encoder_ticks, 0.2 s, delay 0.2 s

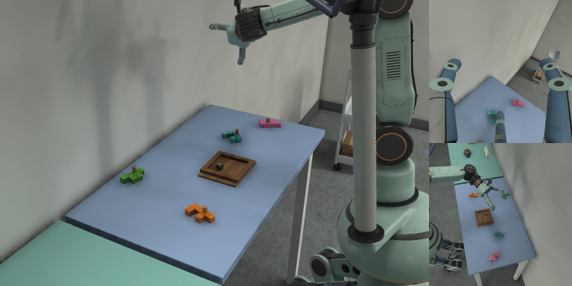R joints -35 -6 108 -80 69 -143, 487 53 1190, 73 -57 -38, -68 -64 -36, 142, tips 0 -82 147, 71 41 147, -71 41 147. Torso joints 158. Base. Camera -495 1115 1608, 62 -61 -49, -70 -71 0
1648,1977,3277,1137,2832,424,142,0,-82,147,71,41,147,-71,41,147,158,0,0,2048

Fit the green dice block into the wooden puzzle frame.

1647,1977,3276,1137,2834,425,142,0,-82,147,71,41,147,-71,41,147,158,-16,57,2047
